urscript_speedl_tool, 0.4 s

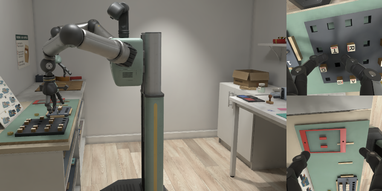R -630 252 2111, 0 100 1, 99 -1 17, 100, tips 0 -59 145, 23 101 130, 0 58 147, -23 102 129. L -480 359 1504, 2 100 4, -8 4 -100, 24, tips 0 22 145, 23 -102 130, 0 -20 147, -23 -103 129. Base. Camera 454, 0 19 98, 100 0 0

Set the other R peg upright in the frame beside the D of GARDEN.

speedl(in_tool([-0.001, 0.000, 0.000, 0.00, 0.00, 0.00]), a=5) # right
rq_move(53) # right
set_thumb([0.000, 0.000, 0.000]) # right
set_index([0.000, 0.000, 0.000]) # right
set_middle([0.000, 0.000, 0.000]) # right
set_ring([0.000, 0.000, 0.000]) # right
speedl(in_tool([0.016, 0.093, 0.059, 0.00, -0.04, -0.52]), a=5) # left
rq_move(206) # left
set_thumb([0.000, 0.000, 0.000]) # left
set_index([0.000, 0.000, 0.000]) # left
set_middle([0.000, 0.000, 0.000]) # left
set_ring([0.000, 0.000, 0.000]) # left
set_base([0.000, 0.000, 0.000])
